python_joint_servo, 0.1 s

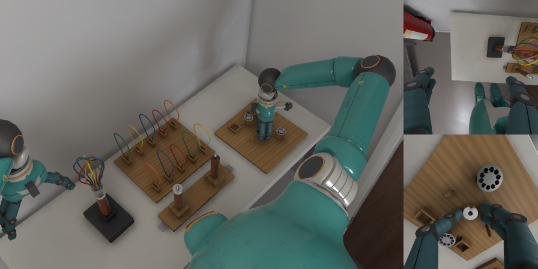R joints 55 98 -72 104 -86 58 60, 364 -490 27, 1 0 -100, -77 64 0, 32, tips 0 -23 146, 12 25 146, -12 25 147. L joints 113 71 -71 102 -67 102 -31, 430 209 352, 2 1 -100, 0 -100 -1, 126, tips 0 75 145, 12 -74 147, -12 -74 147. Torso joints 472. Base. Camera -105 275 1155, 42 -43 -80, -72 -70 0
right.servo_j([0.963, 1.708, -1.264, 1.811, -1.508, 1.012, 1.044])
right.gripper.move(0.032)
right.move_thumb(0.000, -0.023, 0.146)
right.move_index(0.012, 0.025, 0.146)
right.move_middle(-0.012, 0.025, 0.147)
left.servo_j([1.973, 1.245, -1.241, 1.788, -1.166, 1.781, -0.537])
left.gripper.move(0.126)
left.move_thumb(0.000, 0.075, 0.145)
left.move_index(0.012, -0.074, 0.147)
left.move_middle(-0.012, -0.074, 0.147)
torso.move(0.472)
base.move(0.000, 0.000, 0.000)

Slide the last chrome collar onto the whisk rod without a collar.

right.servo_j([0.960, 1.705, -1.267, 1.809, -1.515, 1.004, 1.046])
right.gripper.move(0.022)
right.move_thumb(0.000, -0.018, 0.146)
right.move_index(0.012, 0.020, 0.146)
right.move_middle(-0.012, 0.020, 0.147)
left.servo_j([1.975, 1.244, -1.240, 1.787, -1.166, 1.782, -0.536])
